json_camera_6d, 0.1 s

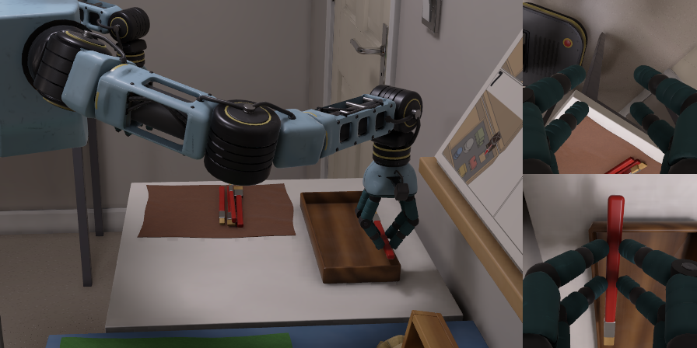R 207 103 1373, 0 93 37, -100 3 -8, 7, tips 19 -8 130, 19 15 131, -19 13 131, -19 -10 131. L -279 -108 1820, -1 93 37, 73 -25 64, 39, tips 19 27 131, 19 -28 131, -19 -28 131, -19 27 131. Base. Camera 678, 1 -93 -37
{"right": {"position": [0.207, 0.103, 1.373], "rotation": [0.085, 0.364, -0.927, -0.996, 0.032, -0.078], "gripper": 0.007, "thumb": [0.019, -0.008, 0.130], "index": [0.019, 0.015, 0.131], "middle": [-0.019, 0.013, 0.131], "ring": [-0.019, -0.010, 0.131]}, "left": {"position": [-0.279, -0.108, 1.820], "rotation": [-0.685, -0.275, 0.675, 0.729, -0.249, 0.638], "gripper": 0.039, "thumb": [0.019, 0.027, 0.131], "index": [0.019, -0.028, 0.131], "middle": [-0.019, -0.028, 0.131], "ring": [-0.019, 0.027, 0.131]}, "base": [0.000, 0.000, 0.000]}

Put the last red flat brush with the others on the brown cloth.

{"right": {"position": [0.151, 0.083, 1.423], "rotation": [0.078, 0.371, -0.926, -0.997, 0.020, -0.075], "gripper": 0.000, "thumb": [0.019, 0.000, 0.127], "index": [0.019, 0.001, 0.125], "middle": [-0.019, -0.001, 0.125], "ring": [-0.019, 0.004, 0.125]}, "left": {"position": [-0.279, -0.108, 1.820], "rotation": [-0.685, -0.275, 0.675, 0.729, -0.250, 0.638], "gripper": 0.038, "thumb": [0.019, 0.028, 0.131], "index": [0.019, -0.027, 0.132], "middle": [-0.019, -0.027, 0.131], "ring": [-0.019, 0.028, 0.131]}, "base": [0.000, 0.000, 0.000]}
